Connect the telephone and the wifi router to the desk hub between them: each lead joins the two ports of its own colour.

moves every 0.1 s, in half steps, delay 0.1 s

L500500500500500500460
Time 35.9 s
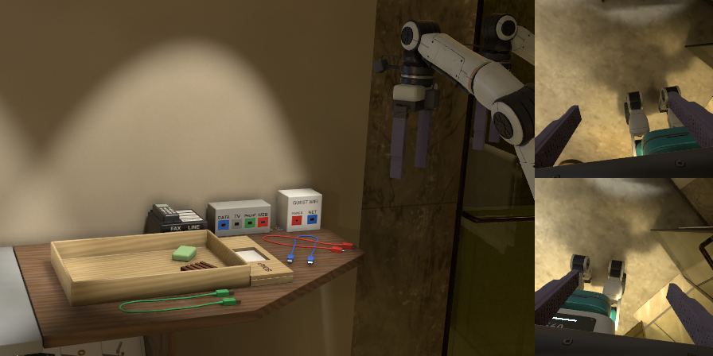C513 R627573690500600500550500586128e690541710 L572578628500600500550500587128e605539567

R503500492 L503504511504502498460
R507500481 L509508527511506493460e476514490
R513500463e498500499 L519514552526510485460e451528481
R517500447e496500500 L532516581541512476460e431544474
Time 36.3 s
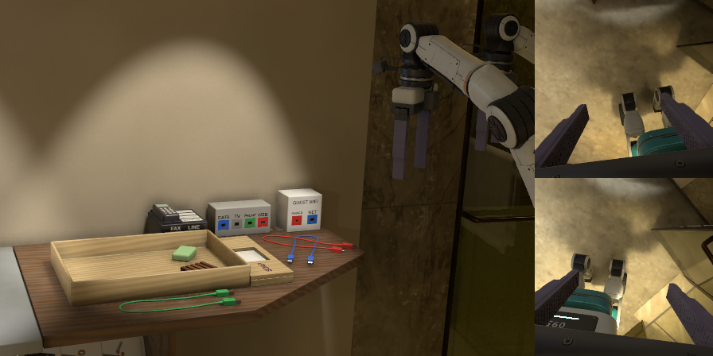C513 R629573685500600500550500586128e691541710 L574580634506599510554488584086e600542565

R522500434e491500499 L548500605557512465460e429552470
R527500423e484500495 L562476621571510454462e438554466
R530500417e479500492 L565440623578502447500e445556463
R529500415e479496485 L557402613583494439500e447560460
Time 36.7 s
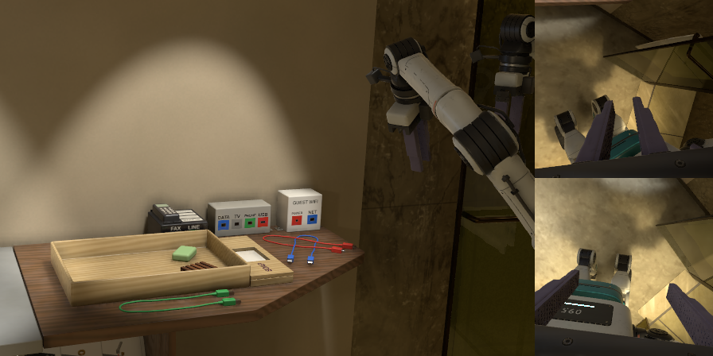C513 R635573669500600501550500586128e688541708 L587575660537576554545435561027e586553559

R527500423e477496484 L529370589583484431500e451566453
R523500432e477496484 L495352561576476427500e457568452
R517500449e481498486 L459354531564470427500e466564453
R514500466e485500491 L430370506553466427500e474560455
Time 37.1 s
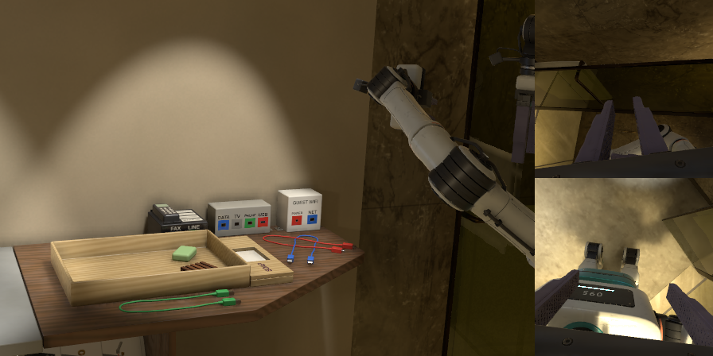C513 R640573654500600501550500586128e683540704 L587545674548511587493402516027e577567549

R507500481e490500496 L416400488541468434500e482554461
L414432479529472445500
L429458482519480458500
R500500500 L452476487512486472500
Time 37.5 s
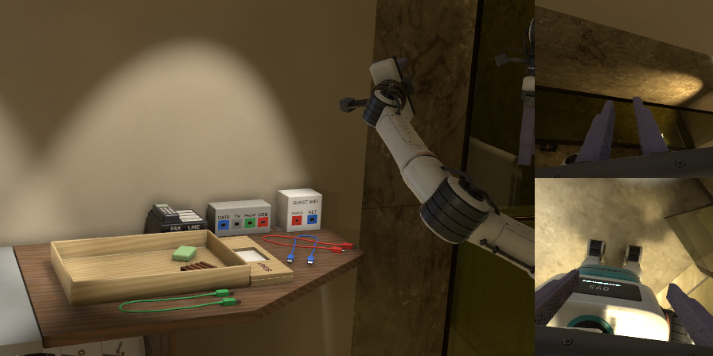C513 R641573651500600500550500586128e682540704 L570528670525473593452413488027e574576542

L474490493507492485500
hold
hold
hold
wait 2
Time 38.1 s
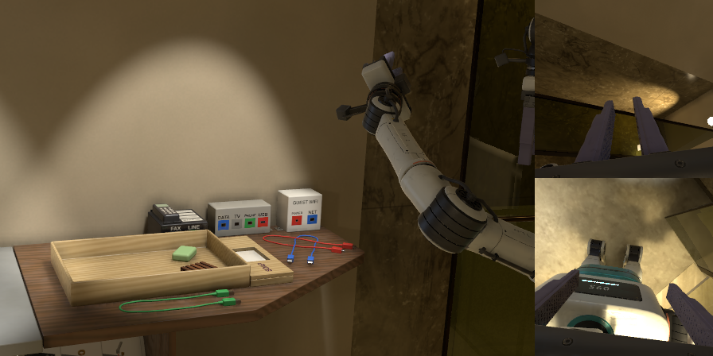C513 R641573651500600500550500586128e682540704 L566527669520469593447417484027e573578541

L497498501499500497500
L493496500500498496500
L487496502504494490500
L477496502504490486500e500502496
L470498503504488482500e503498495
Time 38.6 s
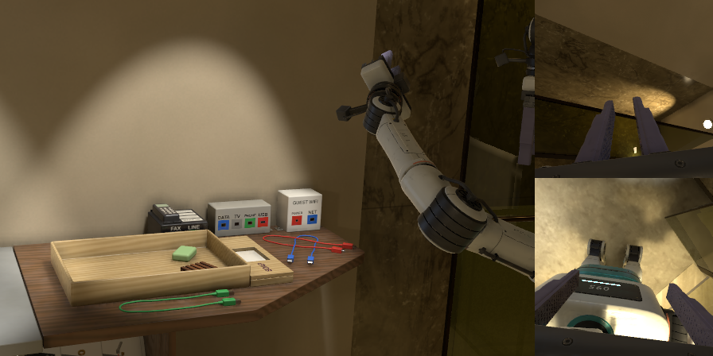C513 R641573651500600500550500586128e682540704 L564526670515467593443420481027e573579541

L463500503503486476500
L455510505502482471500
L446522504499480467500
L442538502494478464500
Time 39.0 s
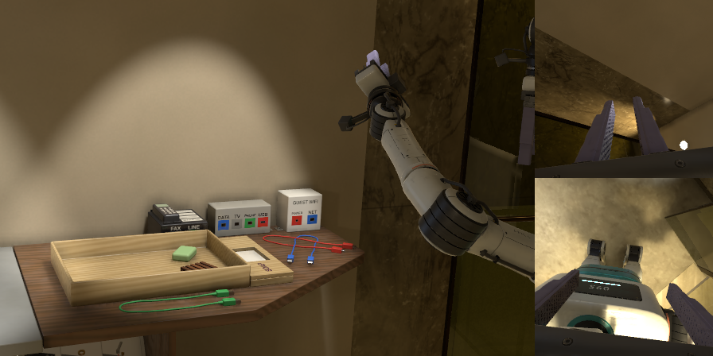C513 R641573651500600500550500586128e682540704 L555527671497464593431433472027e573580540

L441558501489476460500e501508491
L442578499486474458500
L447606498478474456500e498512492
L457624490472474454500e501508491
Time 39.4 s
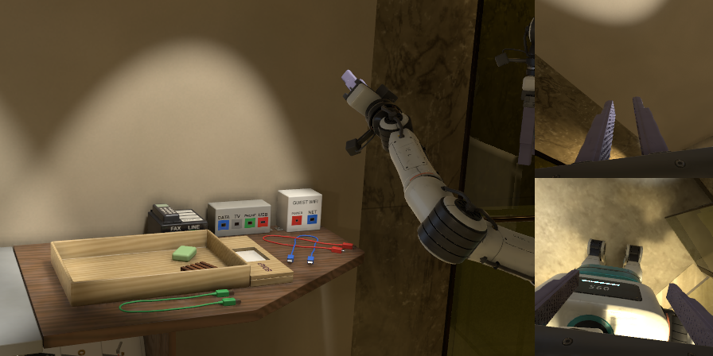C513 R641573651500600500550500586128e682540704 L542542671470478593420453463027e573583538

L468644480463474453500e501510491
L472652466460474451500e501510491
L473650448461474450500e500514488
L484648431459474449500e500516488
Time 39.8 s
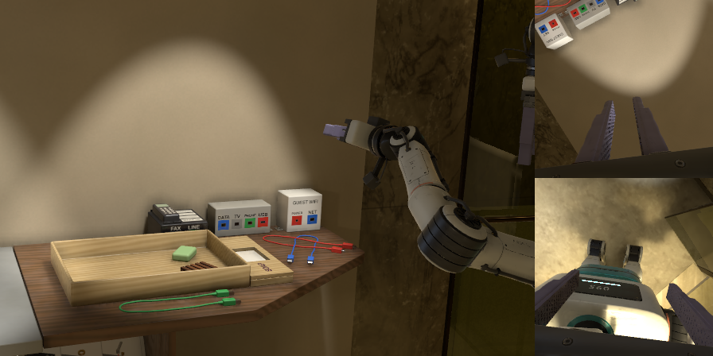C513 R641573651500600500550500586128e682540704 L535574665451518585414473456027e573586535

L503646419456476449500e502512489
L523640410453480450500e501514491
L540630405452484452500e501512491
L555616400452488456500e501512491
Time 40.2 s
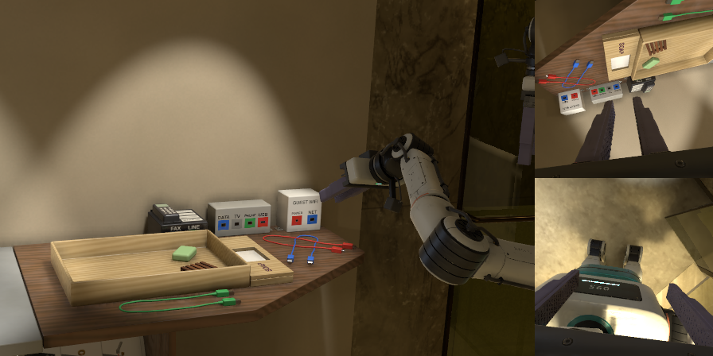C513 R641573651500600500550500586128e682540704 L537606646454562563415490448027e573590532

L566598397453492459500e500514493
L571582398453496462500e500510496
L570564402456498465500e500508496
L567546407460500470500e500508496
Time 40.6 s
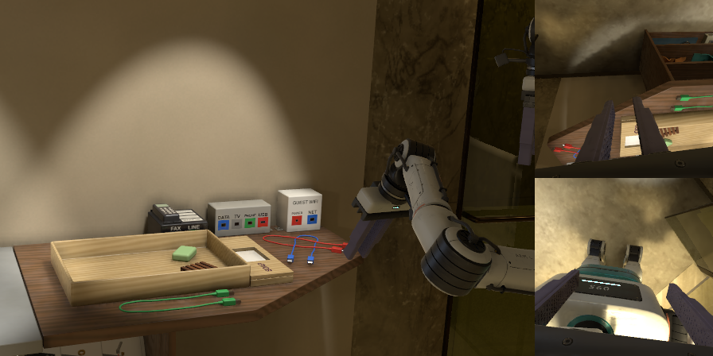C513 R641573651500600500550500586128e682540704 L552627623475590534416497446027e574593530

L560532415465504473500e500508496
L552522424469504478500e499508497
L545514436474504481500
L533508450479504485500
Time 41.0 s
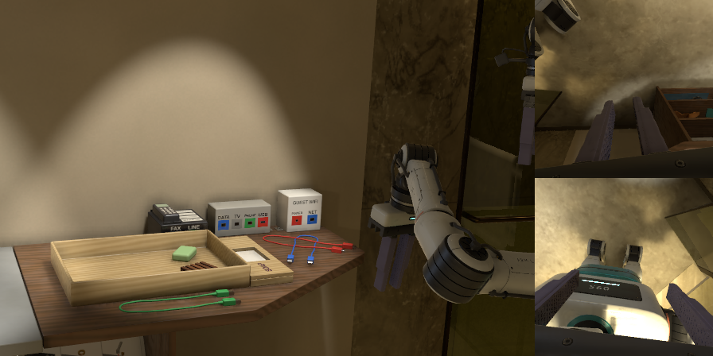C513 R641573651500600500550500586128e682540704 L565634605493599510414499449027e574595528

L522504464483504489500
L514502478490502494500
L506500490
L501500498498500499500
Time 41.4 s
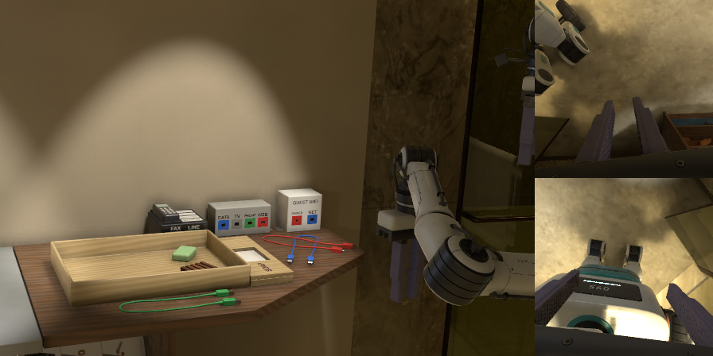C513 R641573651500600500550500586128e682540704 L569634598500600500413500451027e575595528

hold
hold
L500500500
B505500500
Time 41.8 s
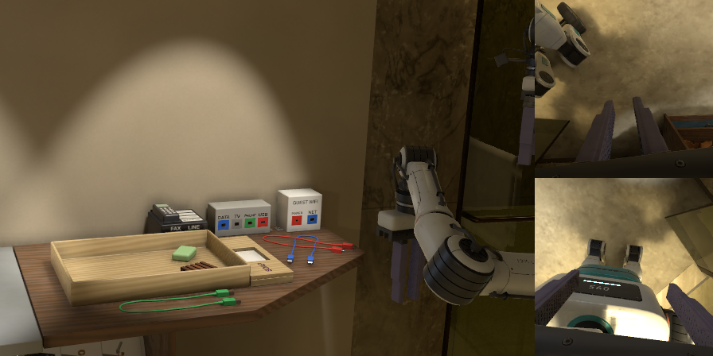C513 R641573651500600500550500586128e682540704 L569634598500600500413500451027e574595528

B518500500
L497500501 B533500500
B545500501
B550500501
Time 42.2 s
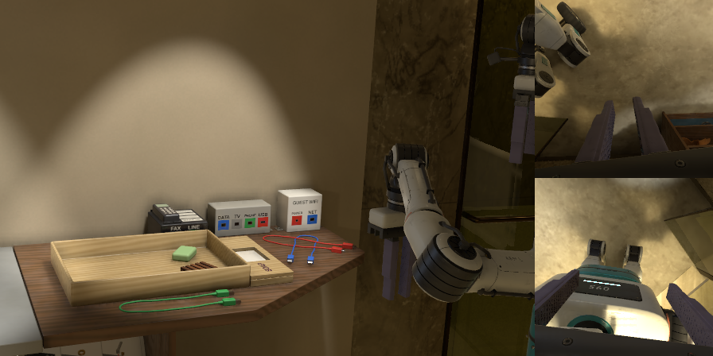C513 R632573656500600500550500586128e671540710 L561634603500600500413500451027e563595534

B548500500
B539500500
R503500499 B525500501
B510500499
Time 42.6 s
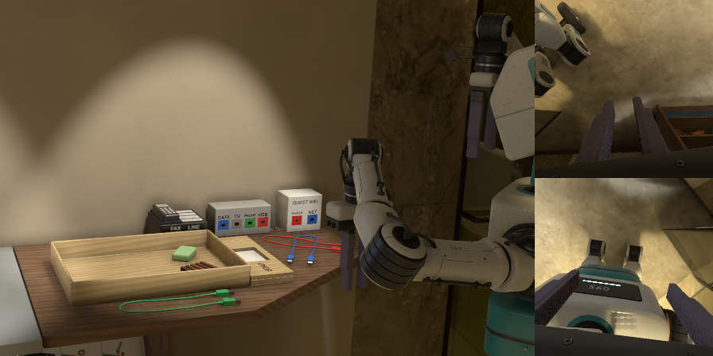C513 R615573666500600500550500587128e655540719 L543634613500600500413500450027e548594543

B503500493
B506500482
B514500469
L498502503 B520499457
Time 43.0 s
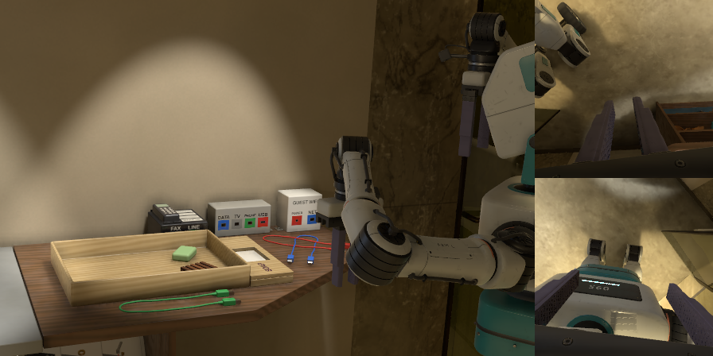C513 R614573669500600500553500585128e657540721 L541634618500600500411500454027e541595551

B525499448
L501500503 B529499440
B531498433
B533497429
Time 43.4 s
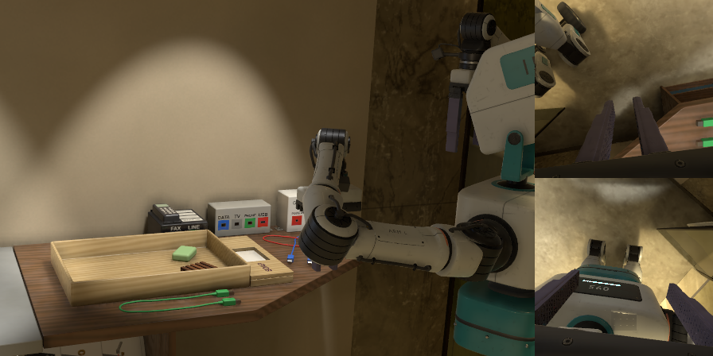C513 R612573682500600500567500574128e664540726 L531634645500600500405500470027e518594580

R503500502 B534497426
B535498426
B534498428
B532498431
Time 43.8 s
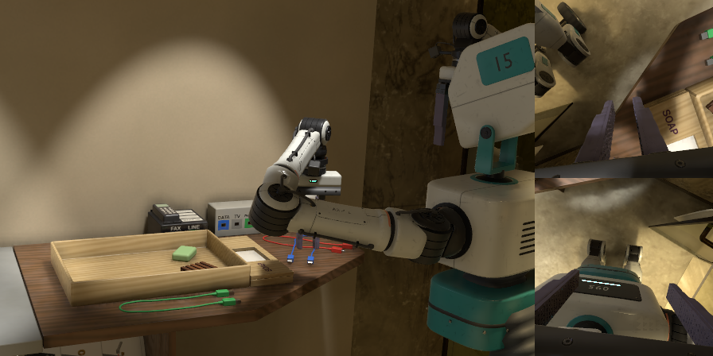C513 R613573700500600500582500557128e674540731 L525634682500600500400500492027e498594622

B529498437
B525499445
B521499454
B516499464
